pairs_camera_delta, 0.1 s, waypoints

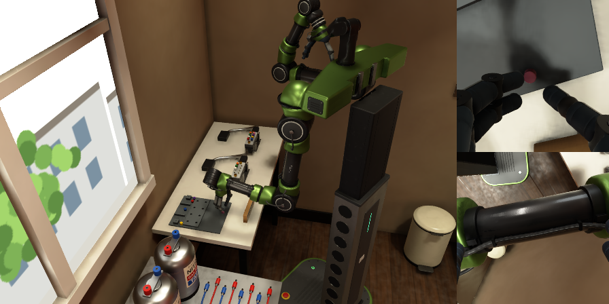R 408 -420 1789, 5 82 57, -71 -37 60, 126, tips 0 -75 146, 12 74 147, -12 74 147. L -24 268 1977, 1 82 57, 65 -44 62, 18, tips 0 18 145, 12 -17 147, -12 -17 146. Base. Camera 2261, -5 -82 -58

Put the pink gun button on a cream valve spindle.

R: position x=+0 y=+0 z=+1 | L: position x=-2 y=+12 z=+3 rotation rx=-0.6 ry=-1.3 rz=-1.8 grip=-1 thumb thumb_x=+0 thumb_y=-1 thumb_z=+0 index index_x=+0 index_y=+0 index_z=+0 middle middle_x=+0 middle_y=+0 middle_z=+0 | base forward=+0 left=+0 turn_left=+0.0
